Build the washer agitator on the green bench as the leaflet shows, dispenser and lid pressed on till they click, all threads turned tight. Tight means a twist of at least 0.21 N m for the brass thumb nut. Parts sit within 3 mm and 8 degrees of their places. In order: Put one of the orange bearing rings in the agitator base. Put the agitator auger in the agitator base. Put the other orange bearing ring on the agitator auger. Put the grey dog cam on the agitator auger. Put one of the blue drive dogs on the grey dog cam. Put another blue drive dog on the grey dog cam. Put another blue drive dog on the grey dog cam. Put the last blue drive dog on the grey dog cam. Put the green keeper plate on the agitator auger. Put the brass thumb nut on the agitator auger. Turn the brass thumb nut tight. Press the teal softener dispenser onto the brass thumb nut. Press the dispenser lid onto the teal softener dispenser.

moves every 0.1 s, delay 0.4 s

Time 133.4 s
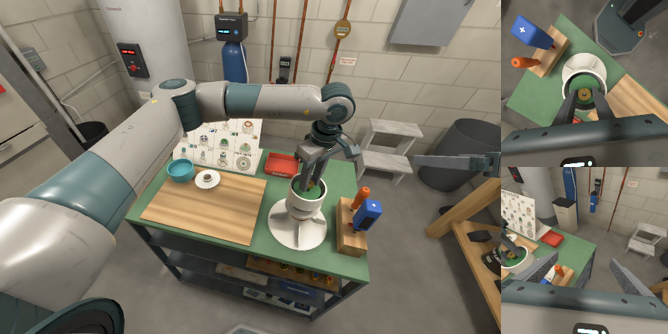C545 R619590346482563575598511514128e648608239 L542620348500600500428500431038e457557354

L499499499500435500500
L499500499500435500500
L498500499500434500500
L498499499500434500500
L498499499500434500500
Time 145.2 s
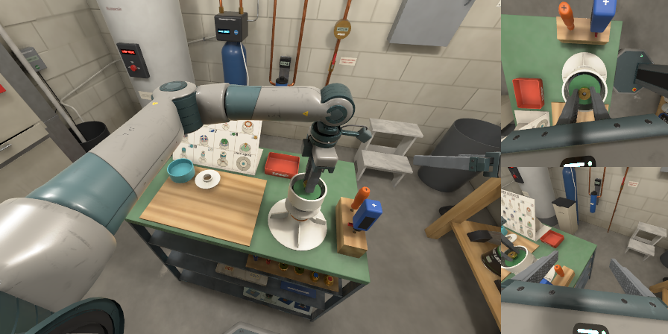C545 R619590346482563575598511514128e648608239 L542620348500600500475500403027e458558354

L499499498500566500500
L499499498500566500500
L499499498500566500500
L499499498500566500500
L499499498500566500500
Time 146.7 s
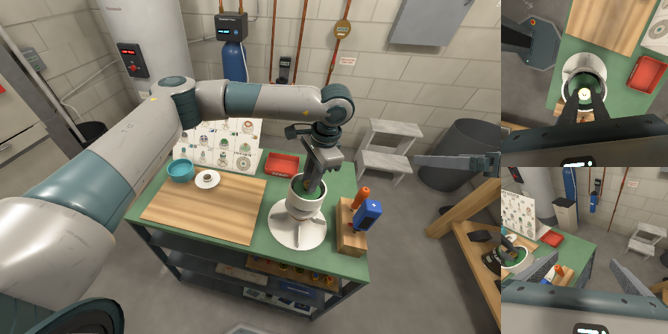C545 R619590346482563575598511514128e648608239 L542620348500600500481500598027e457555354

hold
L499499499500498500500
L499499499500482500500
L499499499500460500500
L499499499500444500500
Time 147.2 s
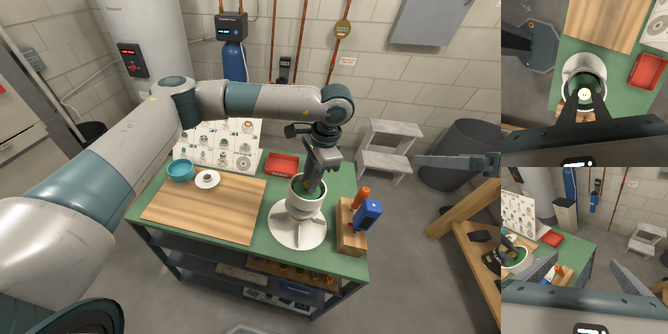C545 R619590346482563575598511514128e648608239 L542620348500600500482500598038e457555355

L499499499500437500500
L499499499500435500500
L499499499500434500500
L499499499500434500500
L499499499500434500500
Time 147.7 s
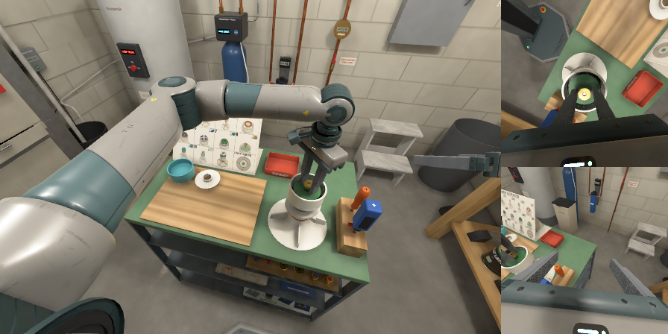C545 R619590347482563575598511514128e648608239 L542620348500600500440500580038e457556354

L498499499500434500500
L498499499500434500500
L498499499500434500500
L499499499501435500500
L499500499501435500500
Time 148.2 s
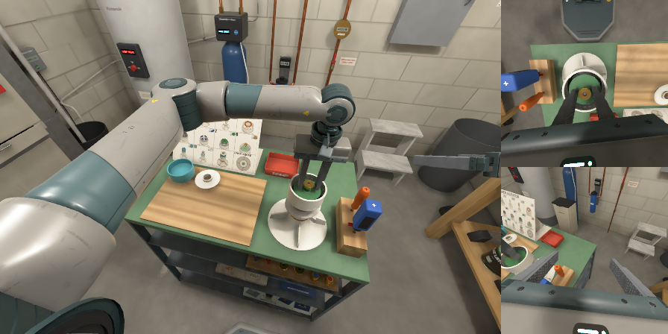C545 R619590346482563575598511514128e648608239 L542620348500600500400499493038e458557354

L499500499500434500500
L499499499500434499500
L498499499500434499500
L498499499500434500500
L498499499500434500500
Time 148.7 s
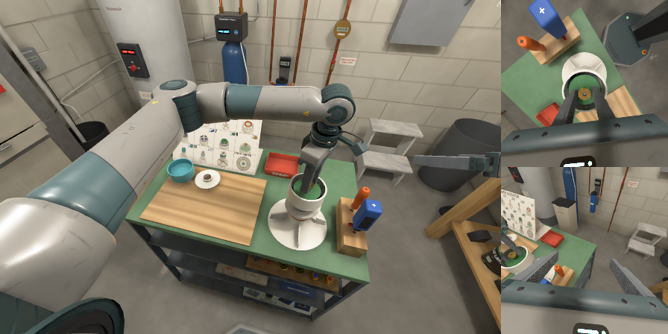C545 R619590346482563575598511514128e648608239 L542620348499600500451500413038e458558354

L499499499500434500500
L499499499500435500500
L499499499500435500500
L499499499500434500500
L499499499500434500500
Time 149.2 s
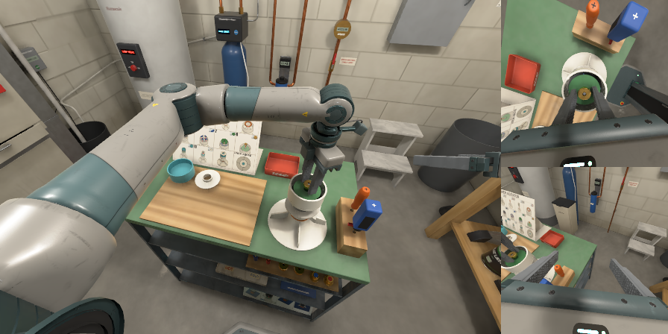C545 R619590346482563575598511514128e648608239 L542620348500600500546500411038e457559354

L499499499500434500500
L499499499500434500500
L498499499500434500500
L498499499500434500500
L498499500500436501500
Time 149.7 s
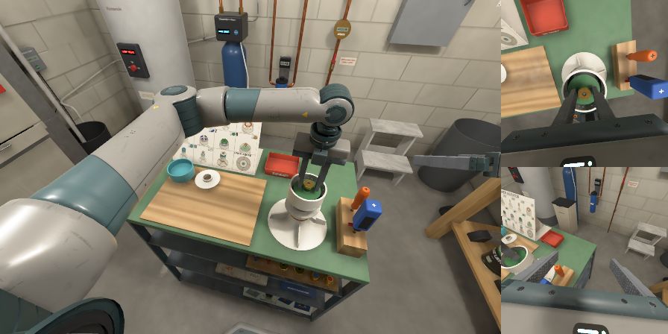C545 R619590346482563575598511514128e648608239 L542620348500600500599500490038e457561354

L499499500500452501500
L499499499
L499499499500491500500
hold
hold
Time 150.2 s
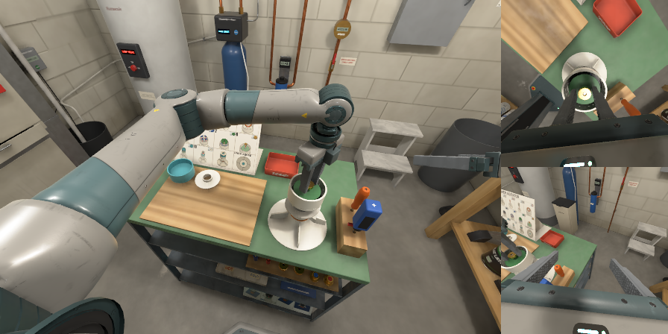C545 R619590346482563575598511514128e648608239 L542620348500600500564500577038e458563354

L499499499500500500462
hold
hold
hold
L499499499500501500500
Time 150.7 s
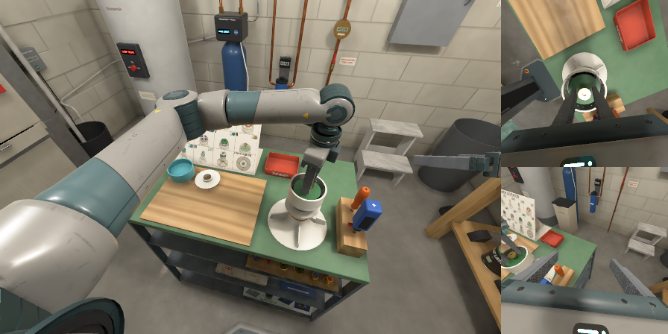C545 R619590346482563575598511514128e648608239 L542620348500600500552500585036e458563354

L499499499500518500500
L499499499500539499500
L499499499500556499500
L499499499500563499500
L499499499500565500500
L499499499500566500500
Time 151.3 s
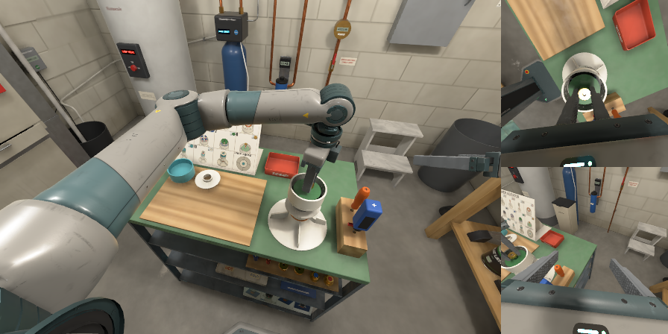C545 R619590347482563575598511514128e648608239 L542620348500600500561500579027e458562354

L499499499500566500500
L499499499500566499500
L499499499500566499500
L499499499500566500500
L499499499500566500500
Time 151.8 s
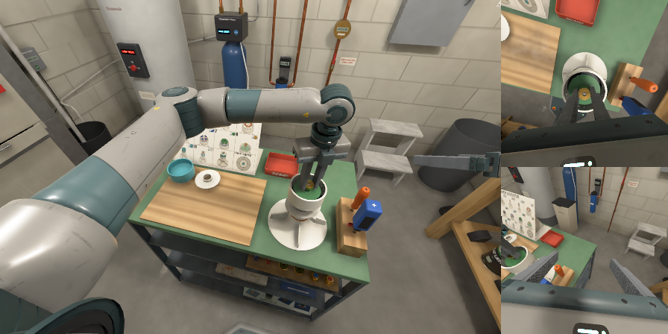C545 R619590346482563575598511514128e648608239 L542620348500600500600500497027e458561354

L499499499500566500500
L499499499500566500500
L499499499500566500500
L499499499500566500500
L499499499500566500500
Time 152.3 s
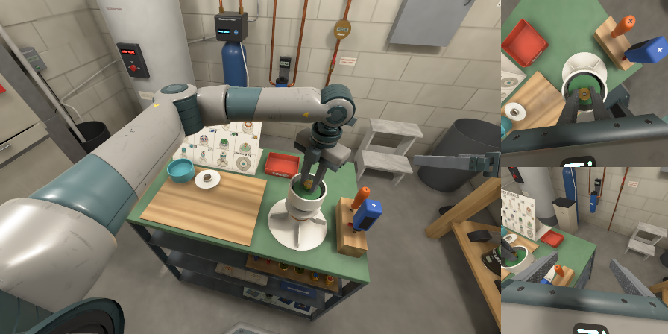C545 R619590346482563575598511514128e648608239 L542620348500600500552500414027e458559354

L499499499500566500500
L499499499500566500500
L499499499500566500500
L499499499500566500500
L499499499500565500500
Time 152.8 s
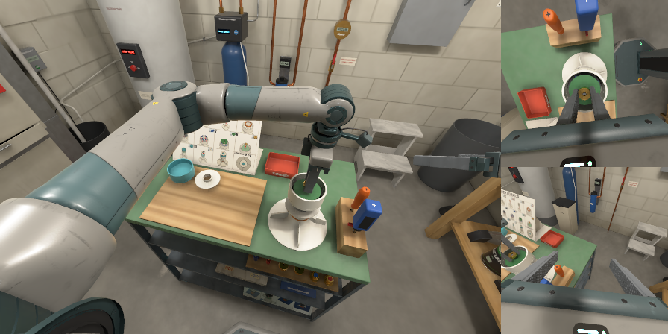C545 R619590346482563575598511514128e648608239 L542621348500600500457500410027e458558354

L499499499500565500500
L499499499500566500500
L499500499500566500500
L499500499500566500500
L499500499500566500500
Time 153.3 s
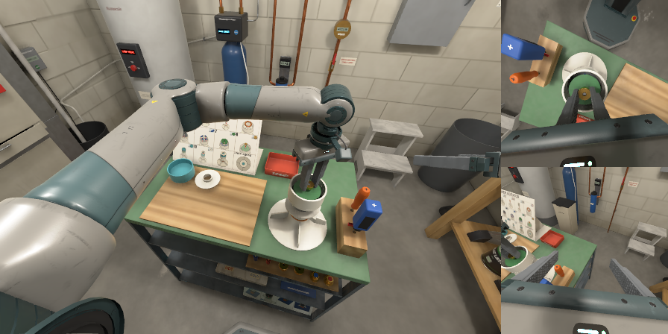C545 R619590346482563575598511514128e648608239 L542621348500600500401500487027e457557354

L499500499500566500500
L499500499500564500500
L499500499500548500500
L499499499500527500500
hold
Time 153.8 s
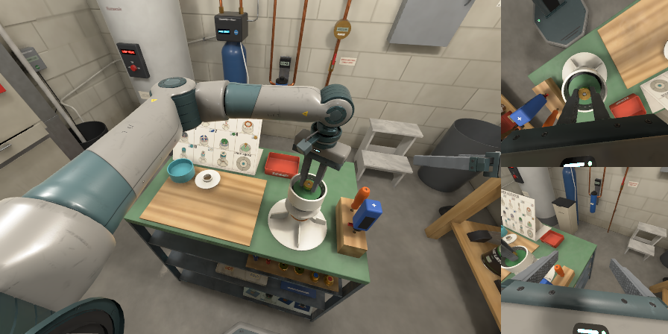C545 R620590346482563575598511514128e648608239 L542621348500600500435500576027e457556355

hold
hold
L499499499500500500511
hold
L498499499500498500500
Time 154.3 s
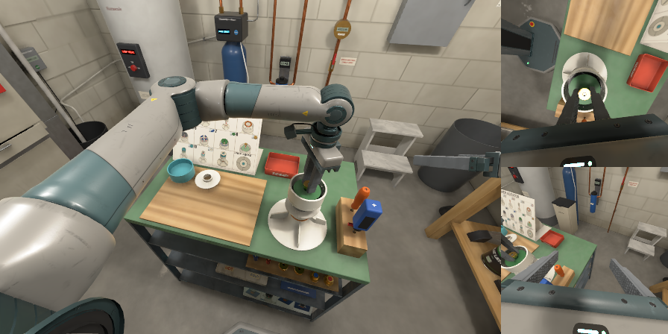C545 R620590347482563575598511514128e648608239 L542621348500600500482500598027e457556355

L498499499500482500500
L498499499500461500500
L498499499500444500500
L499499499500437500500
L499499499500435500500
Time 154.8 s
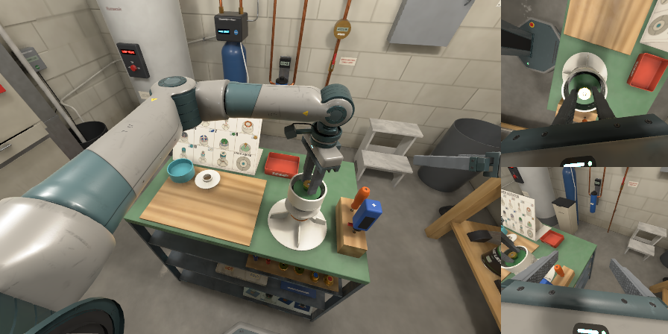C545 R619590346482563575598511514128e648608239 L542621348500600500480500598038e457556355

L499499499500434500500
L499499499500434500500
L499499499500434500500
L499500499500434500500
L498500499500434500500
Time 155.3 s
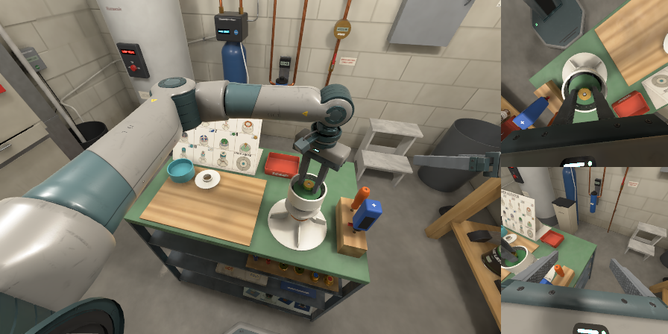C545 R619590346482563575598511514128e648608239 L542621348500600500414500550038e457556354

L498499499500434500500
L498499499500434500500
L499499499500434500500
L499499499500435500500
L499499499500435500500
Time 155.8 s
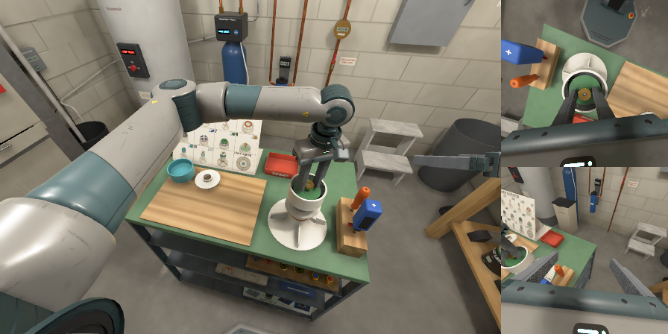C545 R619590346482563575598511514128e648608239 L542621348500600500411500455038e457557354

L499499499500434500500
L499499499500434500500
L499499499501434500500
L498499499501434500500
L498499499500434500500
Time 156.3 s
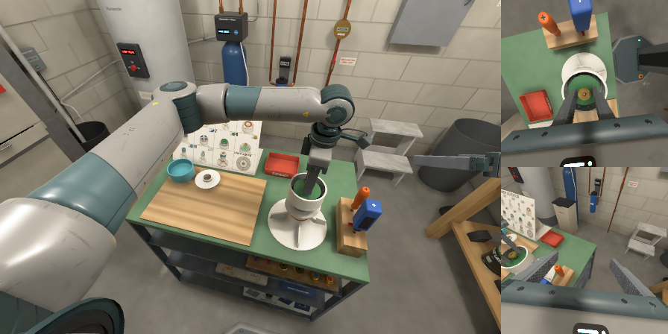C545 R619590346482563575598511514128e648608239 L542621348500600500488500401038e457559354

L498499500500434500500
L499499500500435500500
L499499499500435500500
L499499499500435500500
L499499499500434500500
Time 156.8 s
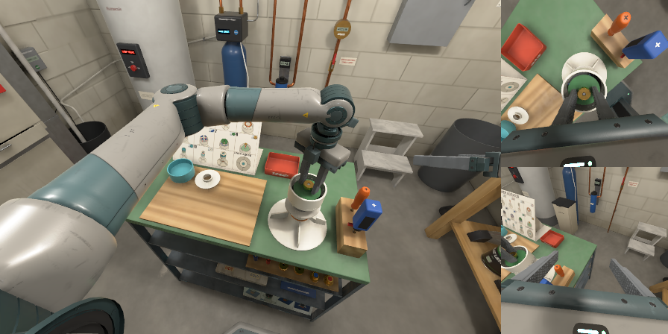C545 R619590347482563575598511514128e648608239 L542621348500600500577500436038e457560354

L498499499500434500500
L498500499500434500500
L498499499500436500500
L499499499500452500500
L499499499500473500500
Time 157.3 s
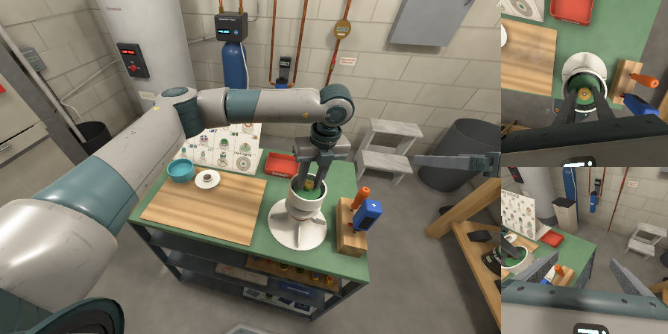C545 R619590346482563575598511514128e648608239 L542621348500600500596500529038e458562354

hold
hold
hold
L499499499500500500462
hold
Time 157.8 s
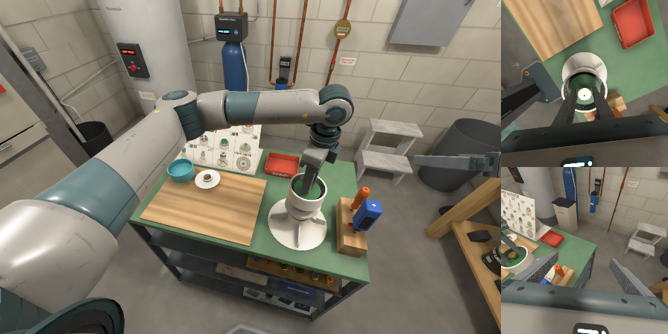C545 R619590346482563575598511514128e648608239 L542621348500600500553500585038e458563354

hold
hold
L498499499500502500500
L498499499500518500500
L498499499500538500500
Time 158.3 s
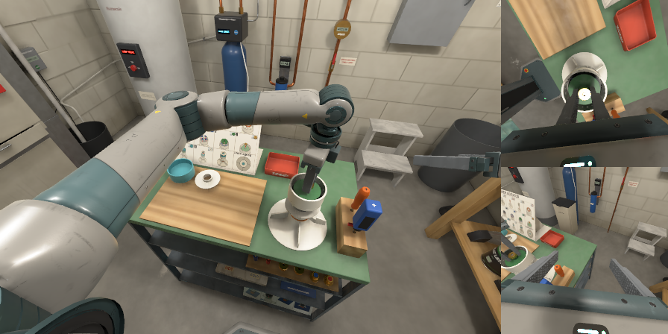C545 R619590346482563575598511514128e648608239 L542621348500600500552500586027e458563354

L498499499501554500500
L499499499501561500500
L499499499500563500500
L499499499500563500500
L499499499500563500500
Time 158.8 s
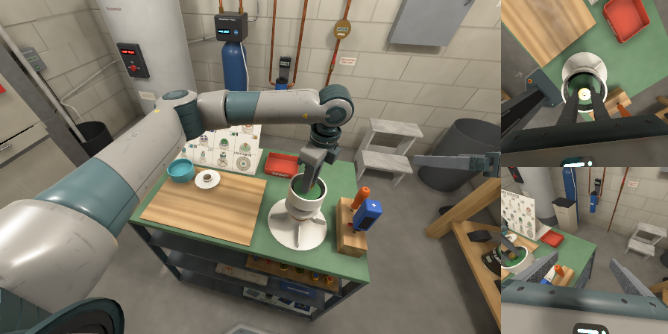C545 R619590346482563575598511514128e648608239 L542621348500600500579500562027e458563354

L499499499500563500500
L499499499500563500500
L499499499500564499500
L499499499500564499500
L499499499500564499500
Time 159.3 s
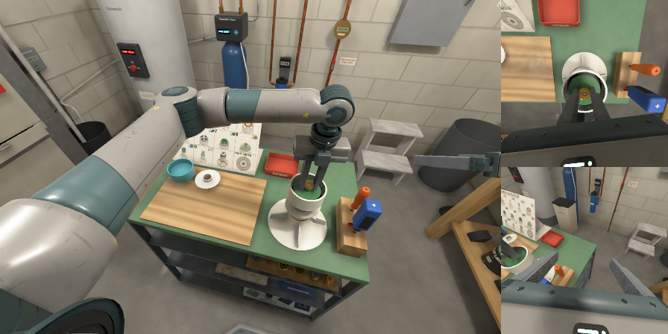C545 R619590346482563575598511514128e648608239 L542621348500600500596500472027e458561354

L499499499500563499500
L499499499500563499500
L499499499500563500500
L499499499500563500500
L499499499500563500500
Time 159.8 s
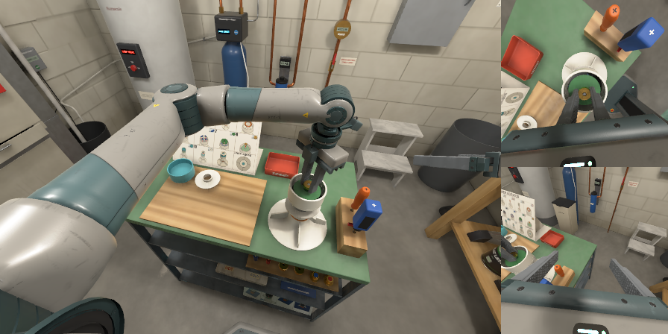C545 R619590346482563575598511514128e648608239 L542621348500600500533500405027e458559354

L499499499500564500500
L499499499500564500500
L499499499500564500500
L499499499500563500500
L499499499500562500500
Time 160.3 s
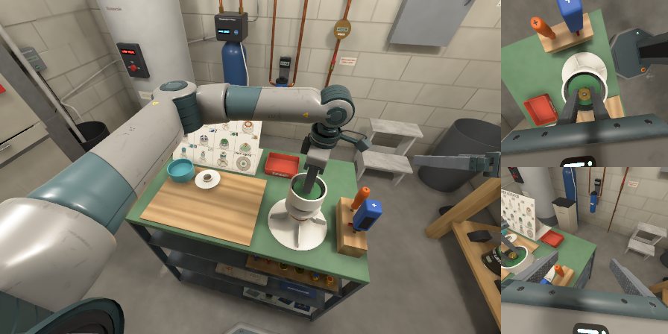C545 R619590346482563575598511514128e648608239 L542621348500600500442500418027e458558354

L499499499500554500500
L499499499500543500500
L499499499500534500500
L499499499500529500500
L499499499500523500500
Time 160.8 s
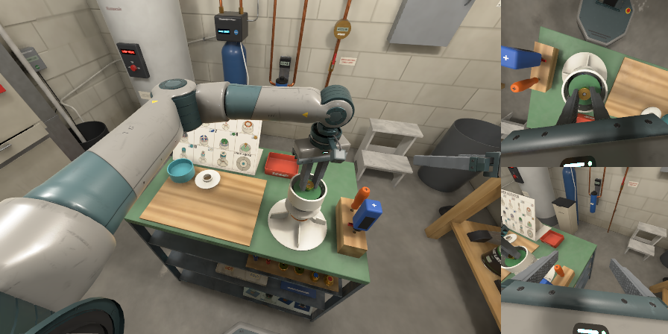C545 R619590346482563575598511514128e648608239 L542621348500600500400500497027e457557354

L499499499500517500500
L499499499500512500500
L499499499500510500500
L499499499500510500500
L499499499500510500500
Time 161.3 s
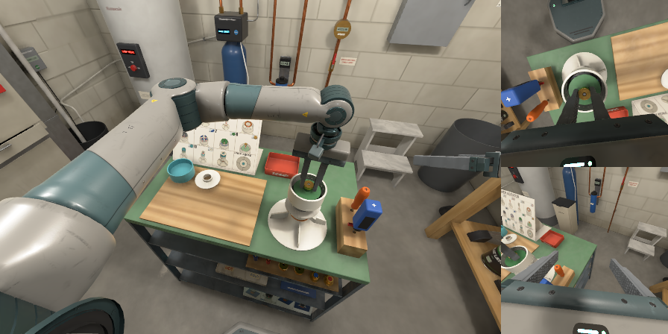C545 R619590346482563575598511514128e648608239 L542621348500600500407500538027e457556354

L499499499500510500500
L499499499500510500500
L499499499500510500500
L499499499500510500500
L499499499500510500500
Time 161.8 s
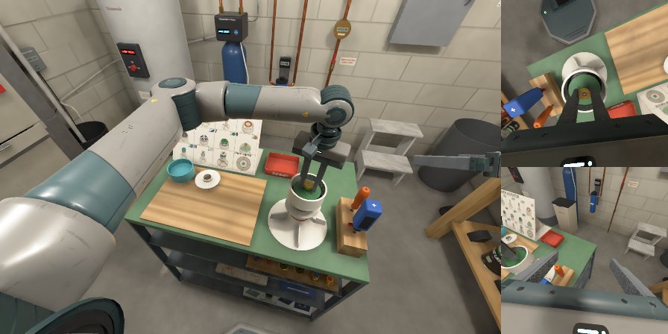C545 R619590346482563575598511514128e648608239 L542621348500600500414500551027e457556354

L499499499500510500500
L499499499500510500500
L499499499500510500500
L499499499500510500500
L498499499500510500500
